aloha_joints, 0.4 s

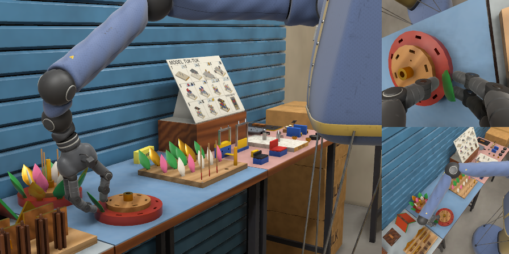R joints 95 -9 -129 67 -76 29 113, 751 93 44, -25 -28 -93, 61 69 -38, 22, tips 0 -23 176, 15 22 178, -15 21 178. Torso joints 810. Base. Camera 274 1370 503, 16 -97 -19, -99 -16 -1
[1.653, -0.159, -2.246, 1.172, -1.321, 0.507, 1.981, 0.14, 0.000, -0.023, 0.176, 0.015, 0.022, 0.178, -0.015, 0.021, 0.178, 0.810, 0.000, 0.000, 0.000]

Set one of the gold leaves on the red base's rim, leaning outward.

[1.692, -0.083, -2.170, 1.283, -1.257, 0.417, 2.057, 0.14, 0.000, -0.024, 0.176, 0.015, 0.022, 0.178, -0.015, 0.022, 0.177, 0.810, 0.000, 0.000, 0.000]
